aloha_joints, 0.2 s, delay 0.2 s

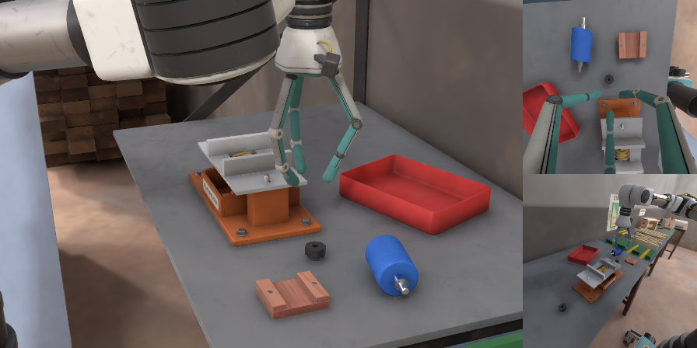R joints 111 46 -94 123 101 -90 -76, 521 -133 921, 0 0 -100, -89 45 0, 41, tips 0 -27 200, 23 14 199, -23 14 200. Torso joints 252. Camera 269 -1012 1297, 19 90 -38, 98 -21 -2
[1.942, 0.795, -1.635, 2.149, 1.767, -1.569, -1.324, 0.23, 0.000, -0.027, 0.200, 0.023, 0.014, 0.199, -0.023, 0.014, 0.200, 0.252]

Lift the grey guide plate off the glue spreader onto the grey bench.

[1.980, 0.558, -1.636, 2.129, 1.810, -1.521, -0.700, 0.23, 0.000, -0.027, 0.200, 0.023, 0.014, 0.199, -0.023, 0.014, 0.200, 0.251]
